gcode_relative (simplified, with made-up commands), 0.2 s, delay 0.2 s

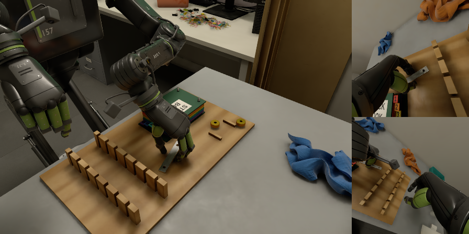R 455 -232 979, 0 0 -100, 100 0 0, 7, tips 15 31 125, 16 62 125, 7 44 74, -10 40 66, -22 38 60. L 560 -36 824, -1 0 -100, -96 -29 1, 26, tips 15 -26 124, 23 -67 125, 6 -68 125, -10 -40 66, -22 -39 60. Base. Camera 870 -370 1314, -51 58 -64, 75 66 -1

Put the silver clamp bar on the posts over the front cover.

T1 G91 G1 X0.0 Y0.0 Z0.0 A0.0 B0.0 C0.0 S6.7
T2 G91 G1 X0.0 Y0.0 Z0.0 A0.0 B0.0 C0.0 S17.3
T2 M100 (thumb) -0.1 -2.5 0.0
T2 M100 (index) 0.0 2.2 -0.1
T2 M100 (middle) 0.0 2.0 0.0
